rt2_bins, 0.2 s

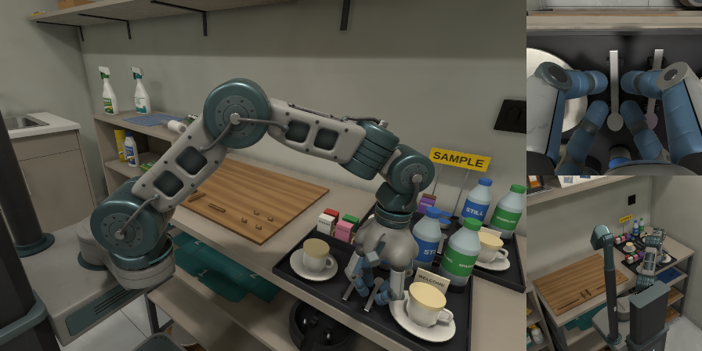R 315 -540 901, -1 -1 -100, 72 70 -1, 26, tips 0 -23 157, 22 0 157, 0 22 158, -22 0 157. Base. Camera -165 -596 1319, 75 54 -39, 59 -80 3

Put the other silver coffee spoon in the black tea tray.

0 123 128 144 129 127 125 214 128 128 128 128 128 128 128 128 128 128 128 128 128 128 128
